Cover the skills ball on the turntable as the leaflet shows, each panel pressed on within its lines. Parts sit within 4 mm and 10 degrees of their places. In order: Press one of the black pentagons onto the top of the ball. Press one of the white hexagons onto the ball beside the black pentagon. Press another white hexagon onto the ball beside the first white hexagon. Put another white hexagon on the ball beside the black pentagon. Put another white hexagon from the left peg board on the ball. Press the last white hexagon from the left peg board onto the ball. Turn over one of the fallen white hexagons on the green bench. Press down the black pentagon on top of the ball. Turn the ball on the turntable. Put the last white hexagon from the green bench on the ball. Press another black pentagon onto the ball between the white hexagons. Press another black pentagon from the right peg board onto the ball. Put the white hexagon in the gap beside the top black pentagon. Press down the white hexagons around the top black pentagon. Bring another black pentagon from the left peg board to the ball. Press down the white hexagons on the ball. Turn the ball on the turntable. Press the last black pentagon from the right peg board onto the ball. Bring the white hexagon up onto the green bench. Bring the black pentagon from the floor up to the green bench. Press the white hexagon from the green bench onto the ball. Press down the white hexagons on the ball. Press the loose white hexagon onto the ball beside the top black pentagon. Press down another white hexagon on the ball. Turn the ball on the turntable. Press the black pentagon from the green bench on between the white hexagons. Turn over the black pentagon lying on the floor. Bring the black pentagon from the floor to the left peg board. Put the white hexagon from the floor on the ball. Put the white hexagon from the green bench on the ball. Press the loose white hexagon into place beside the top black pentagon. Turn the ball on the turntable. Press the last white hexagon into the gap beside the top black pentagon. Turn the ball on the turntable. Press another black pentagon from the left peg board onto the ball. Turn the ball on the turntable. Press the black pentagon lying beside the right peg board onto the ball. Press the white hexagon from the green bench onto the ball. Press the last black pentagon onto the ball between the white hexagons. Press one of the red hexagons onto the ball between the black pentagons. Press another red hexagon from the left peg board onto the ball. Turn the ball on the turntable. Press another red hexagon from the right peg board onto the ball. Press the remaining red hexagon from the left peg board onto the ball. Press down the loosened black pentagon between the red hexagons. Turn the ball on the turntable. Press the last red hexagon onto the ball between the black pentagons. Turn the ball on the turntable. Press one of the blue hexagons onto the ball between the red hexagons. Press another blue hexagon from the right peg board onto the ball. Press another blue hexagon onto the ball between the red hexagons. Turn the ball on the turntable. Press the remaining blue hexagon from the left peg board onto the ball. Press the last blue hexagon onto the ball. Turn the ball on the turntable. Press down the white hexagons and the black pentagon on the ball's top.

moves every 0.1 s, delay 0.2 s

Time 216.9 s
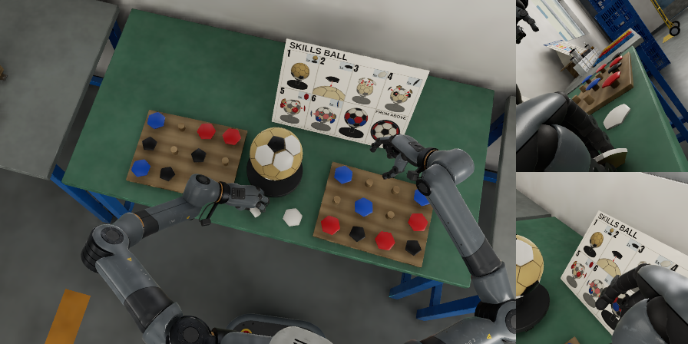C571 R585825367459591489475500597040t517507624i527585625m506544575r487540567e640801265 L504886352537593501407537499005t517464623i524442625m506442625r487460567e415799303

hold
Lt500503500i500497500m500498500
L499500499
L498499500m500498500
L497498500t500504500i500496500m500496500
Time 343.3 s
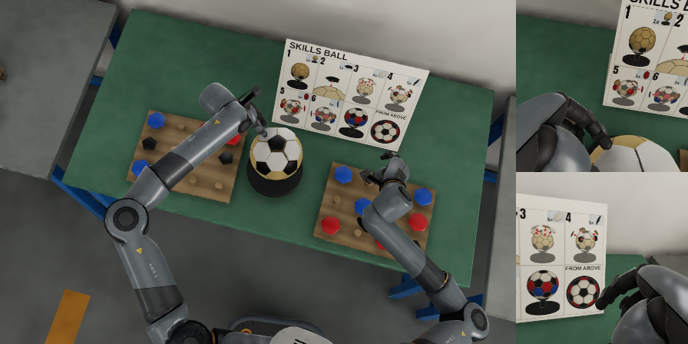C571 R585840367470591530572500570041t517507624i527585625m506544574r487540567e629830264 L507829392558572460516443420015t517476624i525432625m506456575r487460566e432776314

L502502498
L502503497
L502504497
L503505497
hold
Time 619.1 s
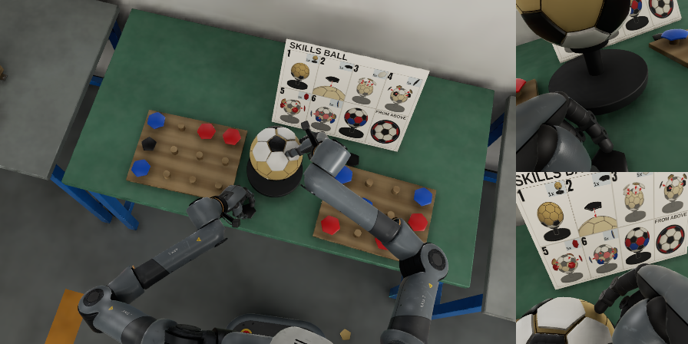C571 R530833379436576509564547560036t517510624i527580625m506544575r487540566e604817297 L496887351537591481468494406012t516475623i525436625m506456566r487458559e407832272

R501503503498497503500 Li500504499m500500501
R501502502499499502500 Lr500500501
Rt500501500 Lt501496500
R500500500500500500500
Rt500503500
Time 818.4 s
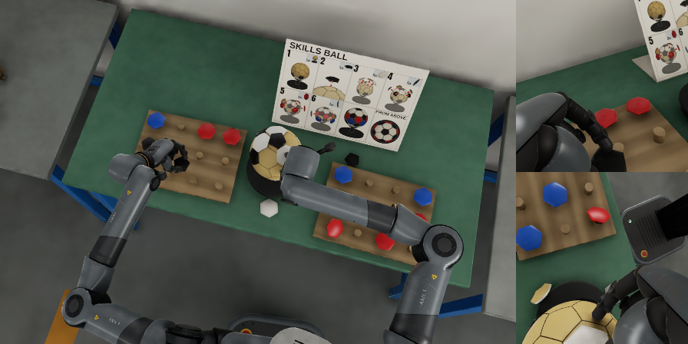C571 R525833367474567569519574435018t516522623i526570625m506544575r487540567e602786302 L447860379541591492480500402012t516473623i525435625m506455563r486458556e401822272

R501502499502500501500
R501502499504500502500t501505499
R501502499505500504500t501503499
Rt500501500
R500501500501500501500t499495501
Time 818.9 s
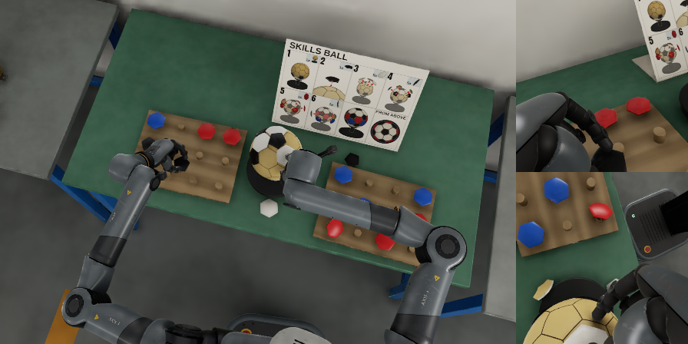C571 R525833367472563573517577439011t517529623i526570625m506544575r487540567e604787301 L447860379541591492480500402012t516473623i525435625m506455563r486458556e401822272

Rt499494501
Rt499494501
hold
Rt500498500
Ri500501499
hold
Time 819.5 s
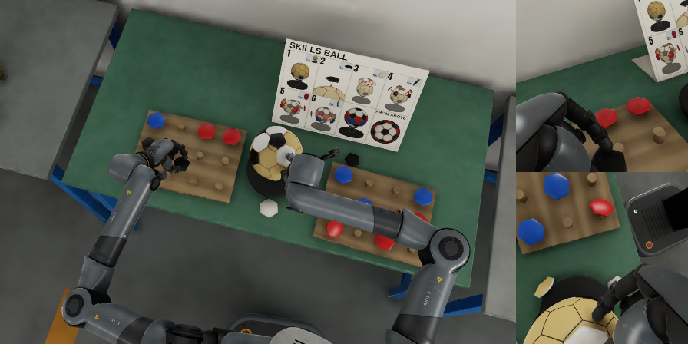C571 R525833367471561574515579440017t516523624i526569625m506544575r487540567e606788300 L447860379541591492480500402012t516473623i525435625m506455563r486458556e401822272

hold
Ri500501500
hold
R501499499
R502497498i500500501
R503496497
R503495496
R503494495500500499500
R503494494501498497500
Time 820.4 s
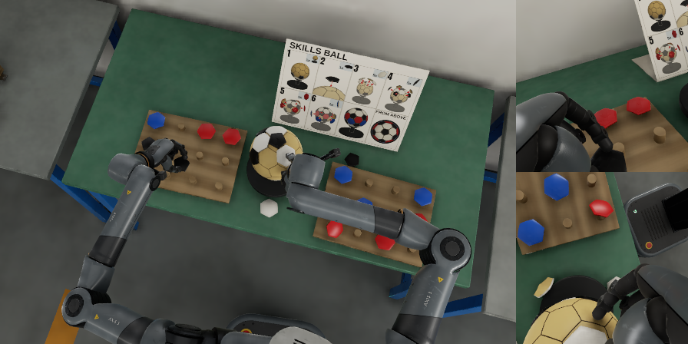C571 R525832366471561574515579440018t517523623i526570625m506544575r487540567e607787300 L446860379541591492480500402012t516473623i525435625m506455563r486458556e401822272

R502494494502495495500
R502494495503493492500t500497500i500502500
R502494495505491488500t500495500i500504500
R500495495506489486500t500496500
R499496494506488484500
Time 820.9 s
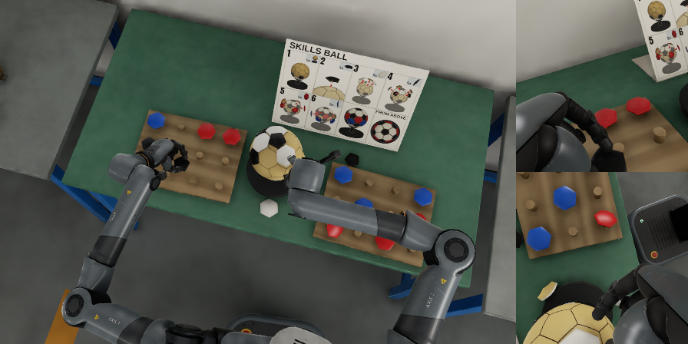C571 R527829364471561574525579444018t517522623i526570625m506544575r487540567e608784299 L447860379541591492480500402012t516473623i525435625m506455563r486458556e401822272

R498495495507487483500
R497496496507486482500
R496498498507486482500
R495499500507486482500
R495501501507486482500
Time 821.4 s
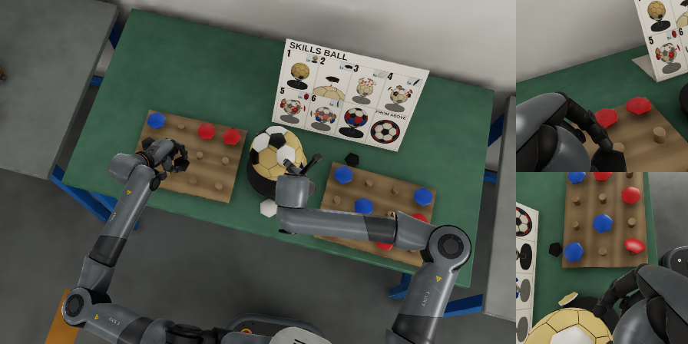C571 R526827361472561574560572464024t516519623i526574625m506544575r487540567e604779301 L447860379541591492480500402012t516473623i525435625m506455563r486458556e401822272

R496502502507487484500
R496502502506489487500
R497502503505491489500
R498502504504493491500
R499502504502495493500
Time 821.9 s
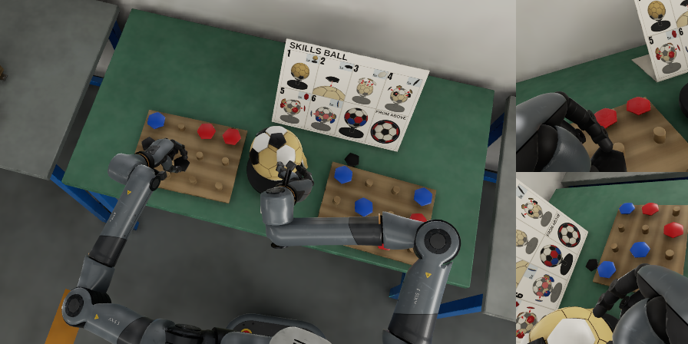C571 R524827362472560575585552491024t516519623i526574625m506544575r487540567e598775303 L446860379541591492480500402012t516473623i525435625m506455563r486458556e401822272

R499502504501497496500
hold
R500500500501499500500
hold
R500500500500500500500
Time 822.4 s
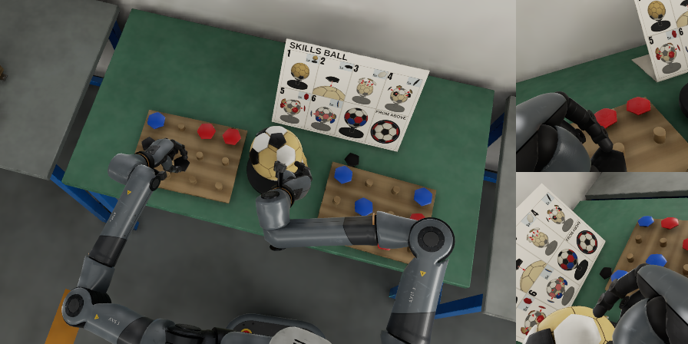C571 R523828364472560575591542500024t516519623i526574625m506544575r487540567e596774303 L446860379541591492480500402012t516473623i525435625m506455563r486458556e401822272

hold
R500500501
R501501504
R501502508
R501502510500501500500
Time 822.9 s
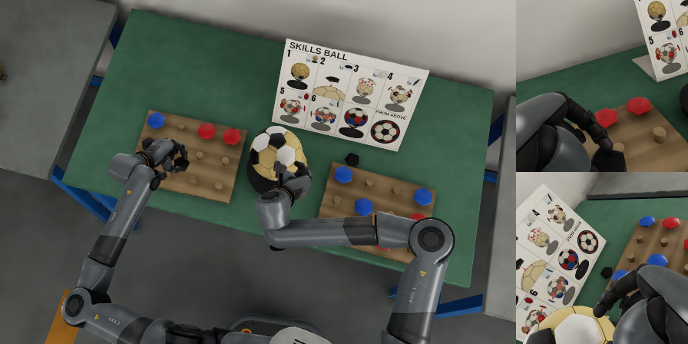C571 R523828364472560575591542501024t516519623i526574625m506544575r487540567e596774303 L446860379541591492480500402012t516473623i525435625m506455563r486458556e401822272

R501502510
R500503509
R500503508
R500503505
R500504503
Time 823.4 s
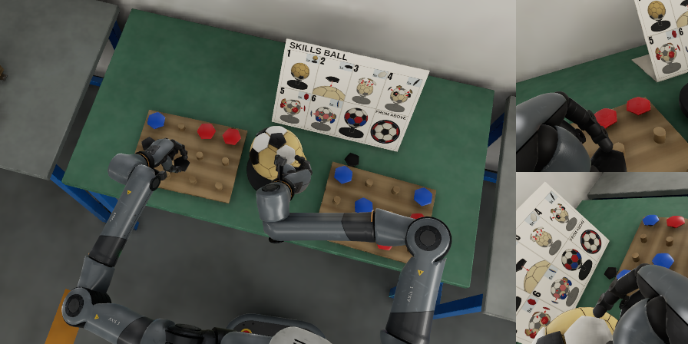C571 R523830369472560575591542500024t516519623i526574625m506544575r487540567e594775304 L446860379541591492480500402012t516473623i525435625m506455563r486458556e401822272

R499504501
R498503501
R499502501
hold
hold
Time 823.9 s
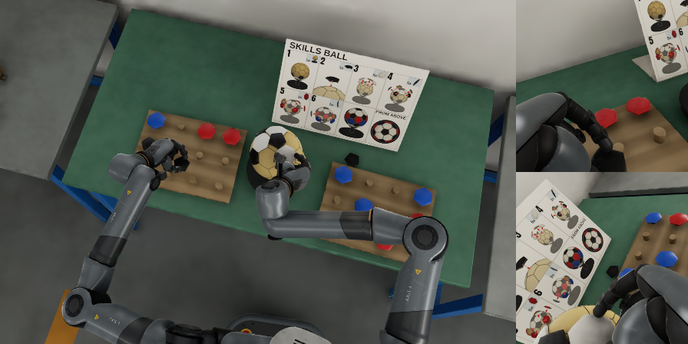C571 R523831371472560575591542500024t517519623i526574625m506544575r487540567e593776304 L447860379541591492480500402012t516473623i525435625m506455563r486458556e401822272

R500502500500498499500
R500502500501495497500
R500502500502494497500
R500502500502494498500
Rt499499501
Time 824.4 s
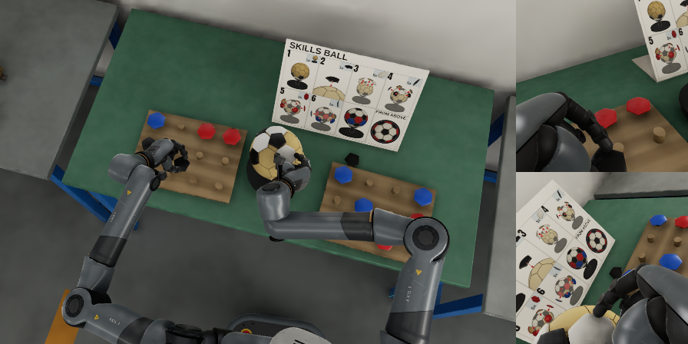C571 R523831371471560575592539505024t518519623i526574625m506544575r487540567e594776304 L447860379541591492480500402012t516473623i525435625m506455563r486458556e401822272

hold
R499501501500499499500
Rt499500500
R499502501500500500500
Ri500500499
